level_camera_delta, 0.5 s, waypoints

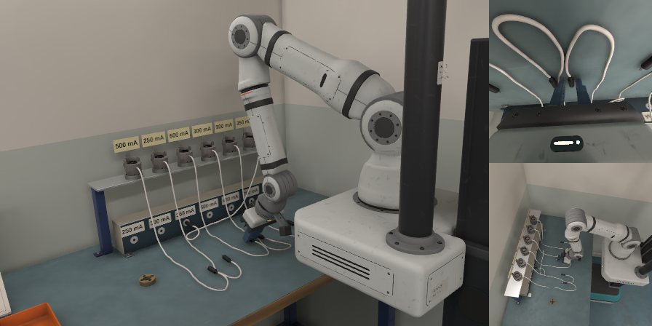R -11 528 1141, -36 81 46, -78 0 -63, 21. Camera 545, -1 26 96, 100 6 0

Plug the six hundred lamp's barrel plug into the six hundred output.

R502500495500500500479
